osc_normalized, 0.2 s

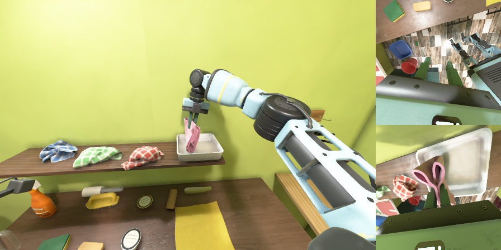R 596 -250 423, 6 17 -98, -31 -94 -18, 9. L 316 238 317, -1 0 -100, -70 -71 0, 41. Base. Head -22 22. Camera 103 -35 646, 86 -35 -38, -37 -93 0

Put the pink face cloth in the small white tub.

[-0.010, -0.005, -0.032, 0.017, -0.007, -0.003, 0.91, 0.000, 0.000, 0.000, 0.000, 0.000, 0.000, 0.26, 0.000, 0.000, 0.000, 0.000, 0.000]
